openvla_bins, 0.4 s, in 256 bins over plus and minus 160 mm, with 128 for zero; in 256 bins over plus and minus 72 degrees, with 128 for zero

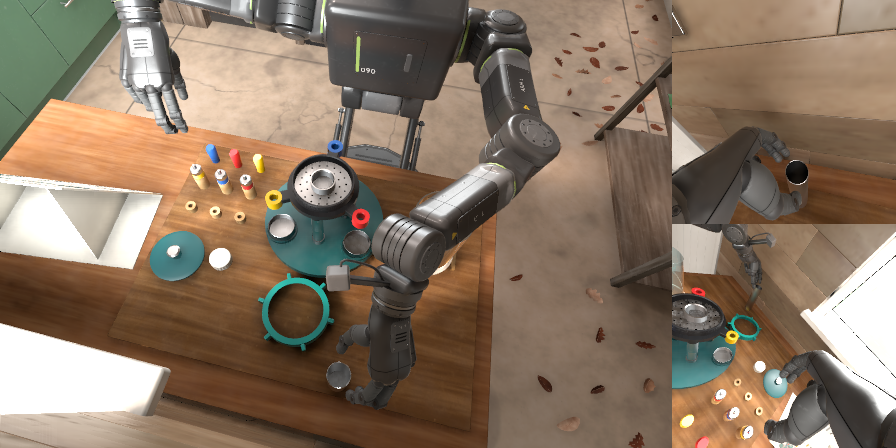R -272 -200 627, -1 45 89, 9 89 -44, 61, tips 15 9 125, 23 85 126, 6 85 126, -10 40 66, -21 39 59. L 21 220 543, -47 52 71, -31 -85 42, 50, tips 15 -14 124, 24 -79 126, 6 -79 125, -10 -40 66, -22 -39 60. Base. Camera 755, 1 -45 -89

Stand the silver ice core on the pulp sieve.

128 128 128 128 128 128 163 128 128 128 128 128 128 128 128 128 128 128 128 128 128 128 121 137 139 128 128 128 94 128 125 128 128 133 128 128 133 128 128 128 128 128 128 128 128 128 128
